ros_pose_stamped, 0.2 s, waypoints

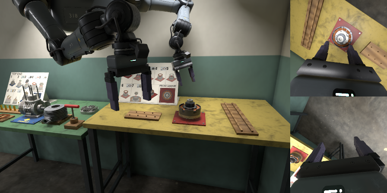R 603 -45 275, 2 3 -100, 15 -99 -3, 94. L 304 417 209, 26 16 -95, -39 -88 -26, 59. Base. Camera 1041 -244 431, -84 46 -29, 49 87 -4
right_pose: {position: {x: 0.6031, y: -0.0449, z: 0.2747}, orientation: {x: -0.997, y: -0.075, z: -0.013, w: 0.014}}
right_gripper: {position: 0.0940}
left_pose: {position: {x: 0.3042, y: 0.4167, z: 0.2088}, orientation: {x: -0.964, y: 0.215, z: -0.111, w: 0.109}}
left_gripper: {position: 0.0595}
base: {forward: 0.0000, left: 0.0000, turn_left: 0.000}

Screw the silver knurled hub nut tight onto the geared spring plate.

finished: true
